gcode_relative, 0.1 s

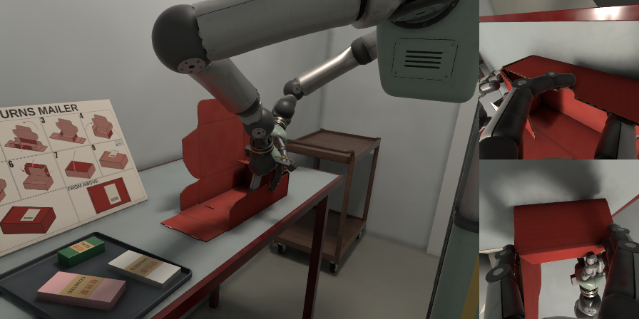R 466 -130 81, -11 75 -65, -99 -7 8, 126, tips 0 -75 145, 23 74 147, 0 72 147, -23 74 146. L 394 -19 58, 9 -53 -84, 12 85 -52, 87, tips 0 81 142, 23 11 130, 0 -23 149, -23 -77 146. Base. Camera -17 865 407, 48 -83 -28, -86 -51 6

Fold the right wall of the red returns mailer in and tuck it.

T1 G91 G1 X0.0 Y0.0 Z0.0 A0.0 B0.0 C0.0 S114.3
T1 M100 (middle) 0.0 1.2 -0.2
T2 G91 G1 X0.0 Y0.0 Z0.0 A0.0 B0.0 C0.0 S79.2
T2 M100 (index) 0.0 1.1 -0.6
T2 M100 (middle) 0.0 1.2 0.1
